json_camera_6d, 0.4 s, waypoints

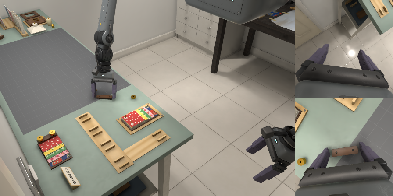R -220 -13 1285, -4 97 25, -99 -7 12, 94. L 331 201 772, -46 65 60, 11 -63 77, 94. Base. Camera 830, -2 -77 -64
{"right": {"position": [-0.220, -0.013, 1.285], "rotation": [-0.133, 0.240, -0.962, -0.990, -0.068, 0.120], "gripper": 0.094}, "left": {"position": [0.331, 0.201, 0.772], "rotation": [-0.882, -0.416, -0.222, 0.107, -0.635, 0.766], "gripper": 0.094}, "base": [0.000, 0.000, 0.000]}

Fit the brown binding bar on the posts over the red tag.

{"right": {"position": [-0.221, -0.012, 1.285], "rotation": [-0.131, 0.238, -0.962, -0.990, -0.074, 0.117], "gripper": 0.073}, "left": {"position": [0.331, 0.200, 0.771], "rotation": [-0.882, -0.416, -0.222, 0.106, -0.635, 0.766], "gripper": 0.094}, "base": [0.000, 0.000, 0.000]}
